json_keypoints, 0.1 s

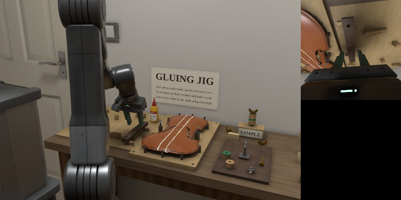R 469 131 61, 35 4 -94, -11 99 0, 43. Base. Camera -416 -460 507, 82 48 -31, 50 -86 -1
{"arm": {"points": [427.7, 126.0, 173.5, 472.9, 99.2, 61.0, 466.0, 162.3, 61.1]}, "base": [0.0, 0.0, 0.000]}

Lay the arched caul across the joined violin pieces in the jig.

{"arm": {"points": [427.4, 125.8, 170.9, 472.7, 99.0, 58.5, 465.8, 162.1, 58.6]}}
